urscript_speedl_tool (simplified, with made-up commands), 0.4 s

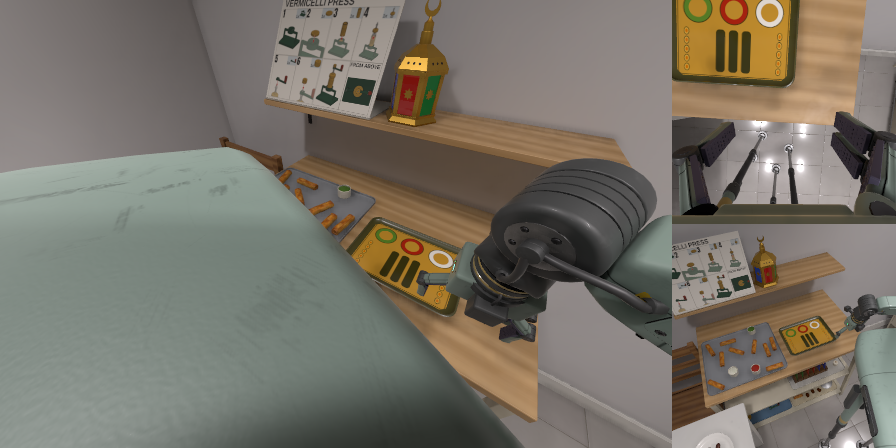R 204 347 178, 15 97 22, 86 -2 -51, 114. Base. Head 58 42. Camera 514, 0 67 74, 100 0 0

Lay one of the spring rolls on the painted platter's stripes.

speedl(in_tool([0.079, -0.218, 0.053, 0.13, 0.22, -0.45]), a=5)
rq_move(13)
set_base([0.000, 0.000, 0.000])
set_head([0.00, 0.00])
